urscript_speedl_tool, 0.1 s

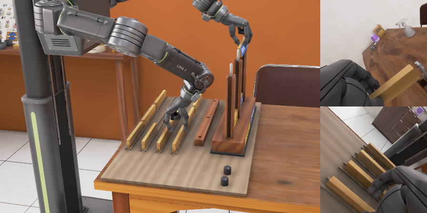R 39 644 1384, 12 99 -3, -96 12 26, 30, tips 12 17 104, 20 60 105, 6 61 105, -8 34 55, -18 32 50. L 278 408 1564, 25 96 -8, -92 26 28, 6, tips 12 -28 104, 20 -46 106, 5 -47 105, -8 -36 47, -19 -35 43. Base. Camera 1479, -1 38 93, 100 3 0

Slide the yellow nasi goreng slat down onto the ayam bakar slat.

speedl(in_tool([0.002, 0.006, 0.044, 0.00, 0.00, 0.00]), a=5) # right
rq_move(166) # right
set_thumb([0.004, 0.029, -0.003]) # right
set_index([0.000, -0.025, 0.000]) # right
set_middle([0.000, -0.025, 0.000]) # right
set_ring([0.000, 0.000, 0.000]) # right
set_little([0.000, 0.000, 0.000]) # right
speedl(in_tool([-0.001, 0.005, 0.004, 0.01, 0.05, -0.06]), a=5) # left
rq_move(255) # left
set_thumb([0.000, 0.000, 0.000]) # left
set_index([0.000, 0.000, 0.000]) # left
set_middle([0.000, 0.000, 0.000]) # left
set_ring([0.000, 0.000, 0.000]) # left
set_little([0.000, 0.000, 0.000]) # left
set_base([0.000, 0.000, 0.00])
